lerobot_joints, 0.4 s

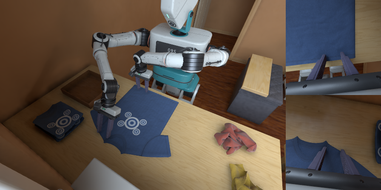R joints 103 23 -114 79 -96 60 -120, 642 -133 18, 42 0 -91, 0 -100 0, 50. L joints 110 -13 -103 97 -66 70 -77, 249 -130 15, -11 0 -99, 0 -100 0, 50. Torso joints 203. Base. Camera 880 241 690, -61 -36 -71, -51 86 0
{"right_j1.pos": 103.2, "right_j2.pos": 23.3, "right_j3.pos": -113.7, "right_j4.pos": 79.2, "right_j5.pos": -96.4, "right_j6.pos": 60.4, "right_j7.pos": -120.0, "right_grip.pos": 39, "left_j1.pos": 109.7, "left_j2.pos": -13.0, "left_j3.pos": -103.0, "left_j4.pos": 97.0, "left_j5.pos": -65.8, "left_j6.pos": 69.5, "left_j7.pos": -77.0, "left_grip.pos": 39, "t1.pos": 203.2, "forward.pos": 0.0, "left.pos": 0.0, "turn_left.pos": 0.0}

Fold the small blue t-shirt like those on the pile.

{"right_j1.pos": 102.8, "right_j2.pos": 23.3, "right_j3.pos": -113.9, "right_j4.pos": 79.2, "right_j5.pos": -96.7, "right_j6.pos": 60.1, "right_j7.pos": -119.8, "right_grip.pos": 35, "left_j1.pos": 109.6, "left_j2.pos": -13.1, "left_j3.pos": -103.2, "left_j4.pos": 97.0, "left_j5.pos": -66.0, "left_j6.pos": 69.4, "left_j7.pos": -77.0, "left_grip.pos": 34, "t1.pos": 202.7, "forward.pos": -0.1, "left.pos": 0.0, "turn_left.pos": 0.0}
